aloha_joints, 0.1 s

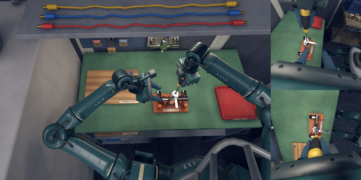R joints 121 -9 -105 55 -53 93 122, 472 93 305, 0 0 -100, -87 -49 0, 29. L joints 113 76 -94 119 -49 65 -37, 390 189 305, 15 -72 -68, -98 -21 0, 46. Torso joints 420. Base. Camera 88 240 994, 40 7 -91, 19 -98 1
[1.977, 1.331, -1.635, 2.072, -0.856, 1.128, -0.645, 0.41, 2.114, -0.163, -1.838, 0.954, -0.931, 1.619, 2.121, 0.26, 0.420, 0.000, 0.000, 0.000]

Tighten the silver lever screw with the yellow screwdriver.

[1.977, 1.331, -1.635, 2.071, -0.855, 1.129, -0.646, 0.41, 2.145, -0.177, -1.904, 0.952, -0.866, 1.593, 2.614, 0.00, 0.420, 0.000, 0.000, 0.000]
